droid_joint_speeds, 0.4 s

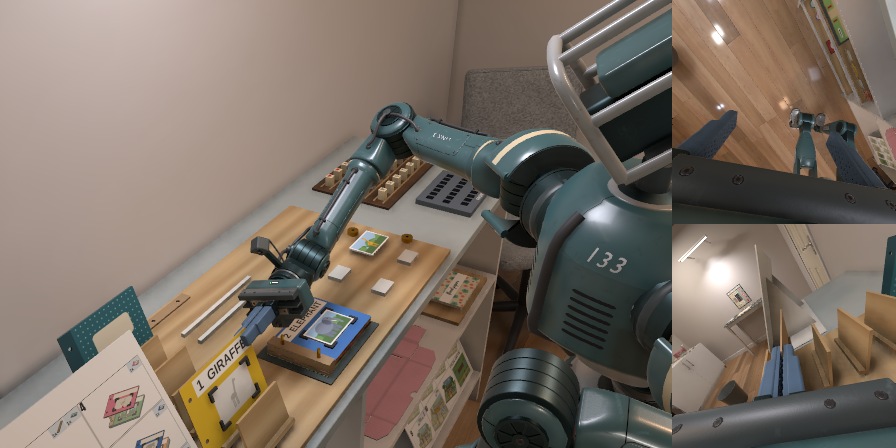R joints 85 72 -120 107 57 28 -143, 505 -222 125, 66 74 -10, 68 -65 -35, 2. L joints 140 67 -123 109 -69 97 -142, 393 339 265, 0 0 -100, 0 -100 0, 110. Torso joints 355. Base. Camera 633 662 827, -25 -83 -49, -96 28 2

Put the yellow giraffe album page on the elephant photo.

[0.05, 0.03, 0.00, 0.02, -0.05, -0.03, 0.06, 1.00, 0.00, 0.00, 0.00, 0.00, 0.00, 0.00, 0.00, 0.00, 0.000, 0.000, 0.000, 0.000]
